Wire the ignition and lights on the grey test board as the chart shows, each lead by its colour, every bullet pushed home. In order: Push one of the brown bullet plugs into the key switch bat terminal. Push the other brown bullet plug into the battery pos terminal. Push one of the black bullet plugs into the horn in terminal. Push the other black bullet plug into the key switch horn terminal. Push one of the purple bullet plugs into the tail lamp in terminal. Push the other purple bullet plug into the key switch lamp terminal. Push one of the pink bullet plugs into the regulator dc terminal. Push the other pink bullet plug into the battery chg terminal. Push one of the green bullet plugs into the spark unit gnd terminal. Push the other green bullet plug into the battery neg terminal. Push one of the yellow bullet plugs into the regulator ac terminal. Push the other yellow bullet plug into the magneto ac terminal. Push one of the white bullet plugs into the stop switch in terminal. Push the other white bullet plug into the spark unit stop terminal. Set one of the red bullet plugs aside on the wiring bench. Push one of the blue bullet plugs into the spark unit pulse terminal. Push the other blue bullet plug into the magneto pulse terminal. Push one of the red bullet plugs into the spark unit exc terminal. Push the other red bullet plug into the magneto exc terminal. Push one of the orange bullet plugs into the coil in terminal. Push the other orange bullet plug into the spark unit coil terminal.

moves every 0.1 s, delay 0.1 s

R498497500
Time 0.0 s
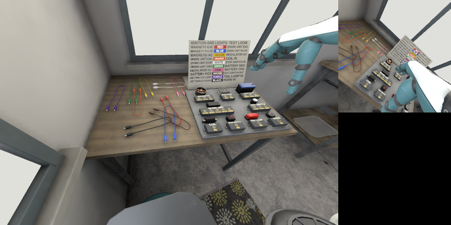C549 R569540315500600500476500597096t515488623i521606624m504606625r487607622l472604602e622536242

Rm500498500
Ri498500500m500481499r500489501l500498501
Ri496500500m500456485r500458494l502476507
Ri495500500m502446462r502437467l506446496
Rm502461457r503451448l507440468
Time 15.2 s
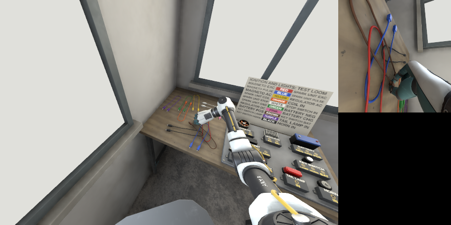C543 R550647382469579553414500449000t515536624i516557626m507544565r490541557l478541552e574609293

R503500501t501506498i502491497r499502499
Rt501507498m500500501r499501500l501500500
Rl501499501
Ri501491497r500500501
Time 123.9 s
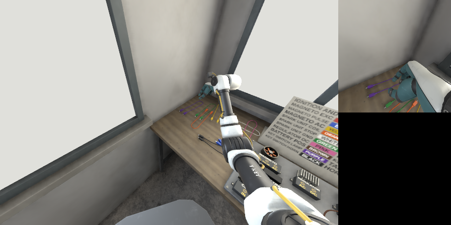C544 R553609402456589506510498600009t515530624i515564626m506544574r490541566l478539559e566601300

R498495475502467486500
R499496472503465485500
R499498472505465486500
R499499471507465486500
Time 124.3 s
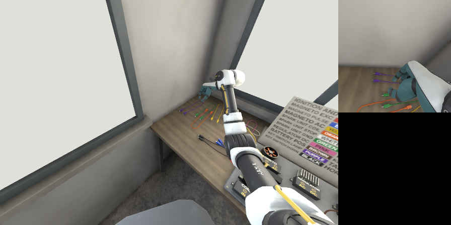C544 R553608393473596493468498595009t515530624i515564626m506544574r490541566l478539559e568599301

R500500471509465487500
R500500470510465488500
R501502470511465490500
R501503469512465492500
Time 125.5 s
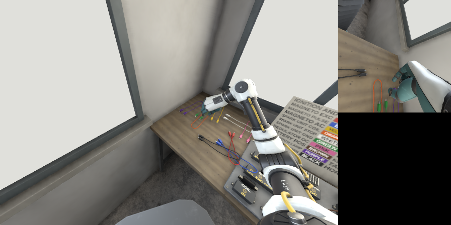C543 R555613361493594534402500478009t515530624i515564626m506544574r490541566l478539559e595599280

R507514471513467507500
R507515474512469508500
R505514478509473508500
R504512482507478507500
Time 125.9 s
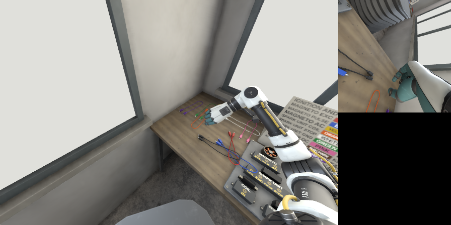C543 R556618351468585541422501438009t515530624i515564626m506544574r490541566l478539559e606593272

R503508486505485505500
R502505490503490503500
R501502494
hold
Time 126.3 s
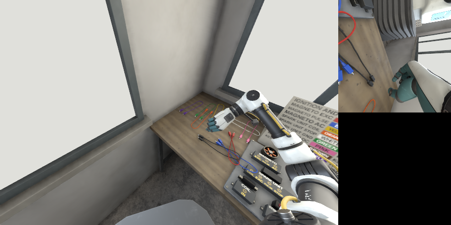C543 R557622346452579538439500421009t515530624i515564626m506544574r490541566l478539559e606593270

hold
hold
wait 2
R500498495
R500497494
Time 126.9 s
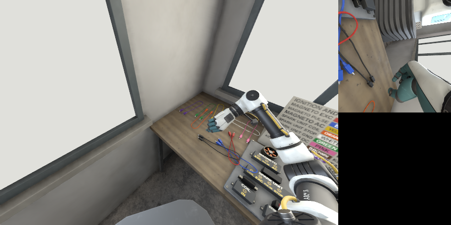C543 R556622346451579537440500420009t515530624i515564626m506544574r490541566l478539559e606594271

R500496494
R500497495
hold
hold
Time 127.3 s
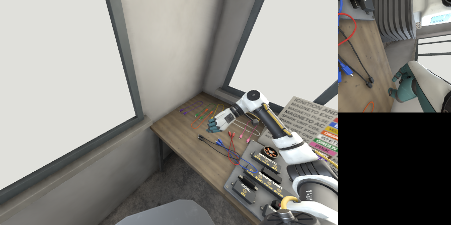C543 R556622345451579537440500420009t515530624i515564626m506544574r490541566l478539559e607592270

R501500497t500499500i500501500
R502507498500500499500t500492500i500507500
R504515500499501497500
R506528502497502495500
R509538504495503494500
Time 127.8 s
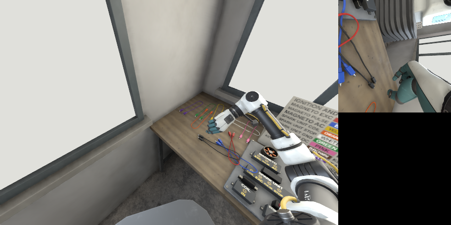C543 R557625345452580537440501420018t515524625i515569626m506544574r490541566l478539559e606594270

R509542503495502494500
R507537502496502494500
R504526500
R502518498499501497500
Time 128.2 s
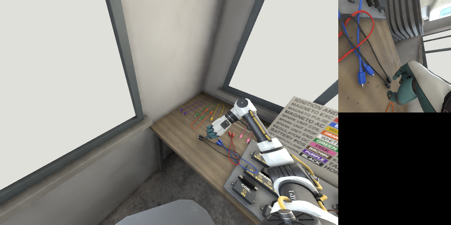C544 R560640347459585532438500422020t515522624i515571626m506544574r490541566l478539559e598604272

R501511497
R499508496
R496504493
R493501490
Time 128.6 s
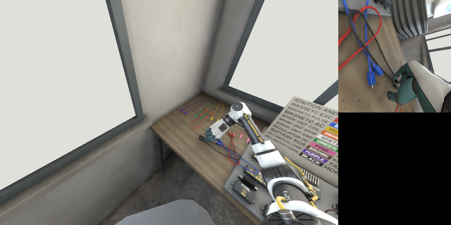C543 R561646347462587531437500422020t515522624i515571626m506544574r490541566l478539559e595607272

R493499488
R493497488
R495492491501500501500
R498486495
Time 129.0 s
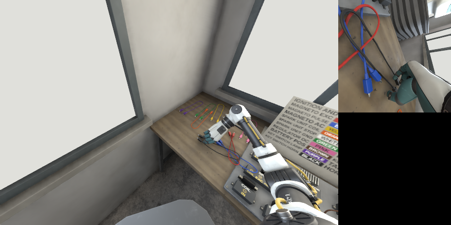C543 R558646344462587532437501422020t515522624i515571625m506544574r490541566l478539559e597607269

R500474499502500503500
R499464501504499504500
R500456501505498506500
R499454500505498507500
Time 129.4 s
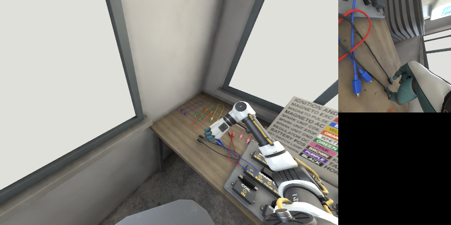C544 R557638344459585533438500422020t515522624i515571625m506544574r490541566l478539559e601602269

R499461499504498506500
R499472499504499504500
R500486498502499502500
hold
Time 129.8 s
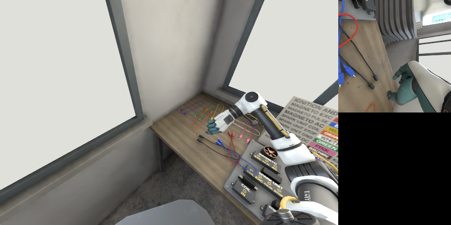C543 R556623345452579537440500420020t515522624i515571625m506544574r490541566l478539559e607593270

R500499497
hold
hold
R499504498t500506500i500495500
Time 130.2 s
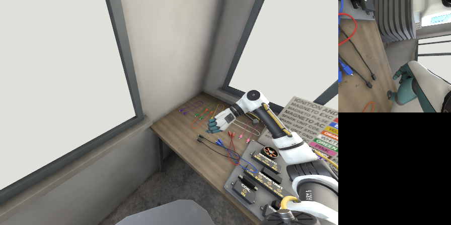C543 R556622345451579537440500420020t515522624i515571625m506544574r490541566l478539559e607593270

R498511499
R497523501t500506500i500495500
R496532503501501500500t500505499i500495499
R494538505t502517495i503482494m500500497r500500498l501500499
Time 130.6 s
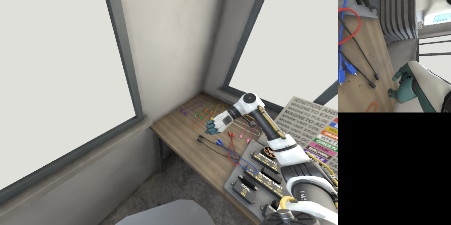C543 R555628346451579537440500420011t515528624i515566626m506544574r490541566l478539559e605596270

R494538505t501506498i501493498m500500499r500500499l501500500
R495532503500501500500t501513496i501487496m500500497r500500497l500500498
R496525501t499491503i498510504m500500502r500499501l500500501
R498517500i498510503
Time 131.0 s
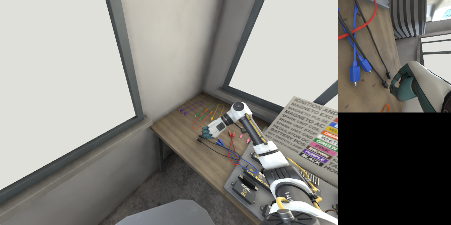C544 R553642349451579537439500421000t516540621i517553622m507544572r490541564l479539558e597606271

R498512499
R499506499
R499503499
hold
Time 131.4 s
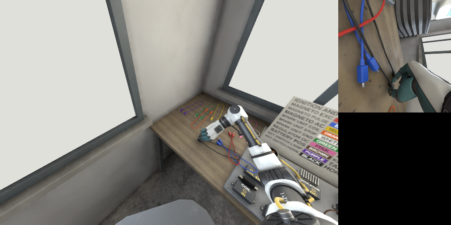C543 R553647349451579538439500421008t515530624i515563625m507544575r490540566l479539559e593609271

R501500498i500501500
hold
Ri500502501
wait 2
Rt500505500i500495500
hold
Rt500505500i501494500
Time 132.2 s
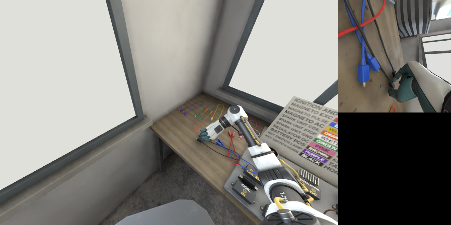C543 R553647350451579538439500421008t515531624i515563626m507544575r490540566l479539559e593609272

Rt500505500i501492499
Rt500505500i501492499
Rt501502499i501494498
Rt501507497i502489496m500500498r500501499l500500499
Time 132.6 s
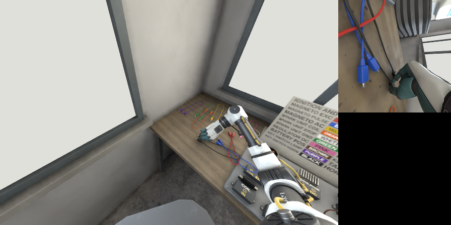C543 R553647349451579538439500421001t515536625i515560627m507544575r490540566l479539559e593609272

Rt502513495i503484494m500500497r500500497l500500497
Rt501515495i503484494m500500497l501500497
Rm500500497r500500497
Ri503484494m500500497r500500497l501501498
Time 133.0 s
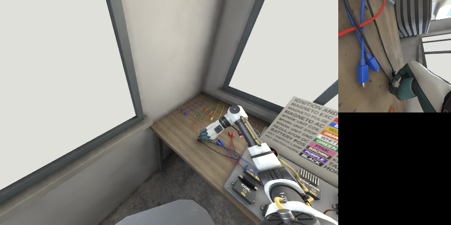C543 R553647349451578538439500421000t515536624i516558626m507544572r491540564l479539557e593609272

Rm500500497l500500498
Rm500500497r500500497l500500498
R501500498t502516494i503481493m500500497l500500498
R501499498t503524490i504473488m500500497r499501497l500501498
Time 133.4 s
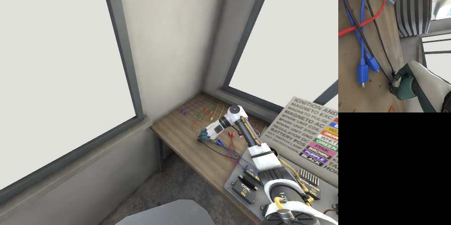C543 R553647350451578538439500421000t515537624i516558626m507544568r491540560l479540555e593609272

R501498498t504525489i505472487m500500497l500501498
R501495498t504525489m500500497
R501491498t503523491i503476489r500501498l500501498
R500486498t502515495i502483494m500501498
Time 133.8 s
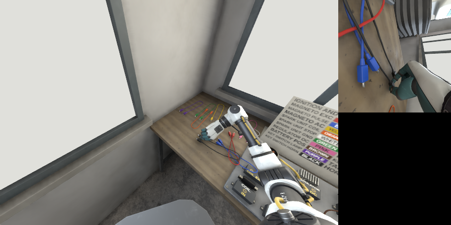C544 R553646349451579538439500421000t515537624i516557626m507544564r490541558l479541552e594609272

R500481498t502512496i501486495r500501499
R500476497r500502499
R501470497501501500500
R501465497501501501500
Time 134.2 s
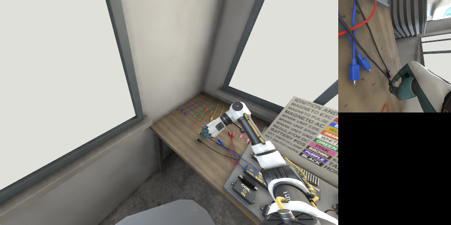C544 R553640349451579538439500421000t515536624i516558626m507545562r490542556l478542551e596606272

R501460497502501502500
R502454497502501502500
R502449496502502503500
R503443495503502503500
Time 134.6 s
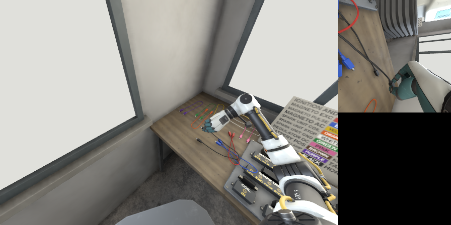C544 R553625349450577540438501421000t515536624i516558626m507545562r490543556l478542551e602598272

R503439494503502504500t502514495
R504435494504502504500t502512496
R504433494504503505500t502515495i503483494
R504431493505503506500t503518493i504481492
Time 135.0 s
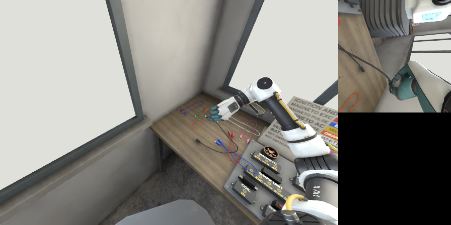C543 R554601348448574544436501423000t515536624i516558626m507545562r490543556l478542551e610584272

R504431492505503506500t503520492i504478491
R504432492506503506500t503523491i503476489
R504436493506504506500t504525489i503474487
R504441493506504506500t504526489i503473487
